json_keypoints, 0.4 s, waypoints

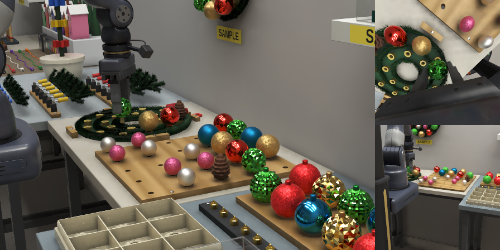R 396 86 73, 0 0 -100, -62 -79 0, 49. Base. Camera -32 -1342 423, 37 89 -26, 92 -40 -4
{"arm": {"points": [395.9, 86.3, 193.3, 417.3, 113.2, 73.3, 375.0, 59.1, 73.3]}, "base": [0.0, 0.0, 0.000]}

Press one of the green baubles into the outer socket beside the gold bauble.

{"arm": {"points": [395.4, 86.8, 158.3, 415.9, 112.5, 38.3, 375.4, 60.8, 38.3]}, "base": [-0.2, 0.0, 0.000]}
